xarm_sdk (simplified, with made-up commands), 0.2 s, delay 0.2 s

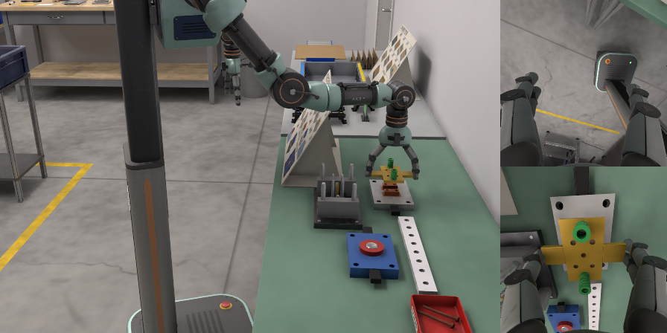R 578 -282 84, 0 0 -100, 94 -33 0, 115, tips 0 -67 147, 12 66 148, -12 66 148. L 254 370 154, 0 0 -100, 0 -100 0, 126, tips 0 75 145, 12 -74 147, -12 -74 147. Base. Camera -177 -1666 783, 21 89 -40, 97 -24 -2
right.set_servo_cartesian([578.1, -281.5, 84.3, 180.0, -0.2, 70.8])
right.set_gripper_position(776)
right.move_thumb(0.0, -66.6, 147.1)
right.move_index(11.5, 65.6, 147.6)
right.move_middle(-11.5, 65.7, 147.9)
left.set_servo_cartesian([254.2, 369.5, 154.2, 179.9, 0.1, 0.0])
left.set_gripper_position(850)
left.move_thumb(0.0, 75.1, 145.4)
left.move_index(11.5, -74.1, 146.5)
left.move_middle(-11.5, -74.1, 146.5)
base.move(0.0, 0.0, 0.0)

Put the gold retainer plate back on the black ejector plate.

right.set_servo_cartesian([537.2, -288.3, 143.8, 180.1, -0.2, 70.8])
right.set_gripper_position(677)
right.move_thumb(0.0, -50.1, 150.0)
right.move_index(11.5, 52.6, 149.9)
right.move_middle(-11.5, 54.4, 150.1)
left.set_servo_cartesian([254.1, 369.8, 154.2, 179.9, 0.2, 0.0])
base.move(0.0, 0.1, 0.0)
